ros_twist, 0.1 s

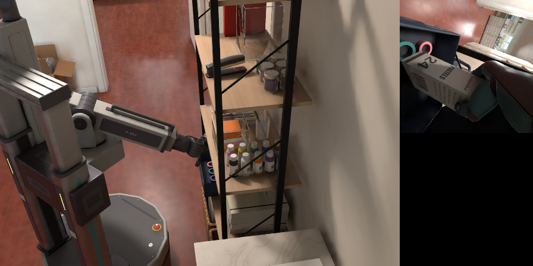R 534 -320 164, 79 -44 -43, 44 89 -9, 44, tips 16 18 122, 21 78 124, 4 76 123, -12 75 119, -28 77 107. Camera -773 -1304 1396, 62 53 -58, 62 -78 -4

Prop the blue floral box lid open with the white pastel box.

twist: {linear: {x: 0.003, y: 0.000, z: -0.020}, angular: {x: 0.00, y: 0.00, z: 0.00}}
gripper: {position: 0.029}
thumb: {thumb_x: 0.000, thumb_y: 0.000, thumb_z: 0.000}
index: {index_x: 0.000, index_y: 0.000, index_z: 0.000}
middle: {middle_x: 0.000, middle_y: 0.000, middle_z: 0.000}
ring: {ring_x: 0.000, ring_y: 0.000, ring_z: 0.000}
little: {little_x: 0.000, little_y: 0.000, little_z: 0.000}
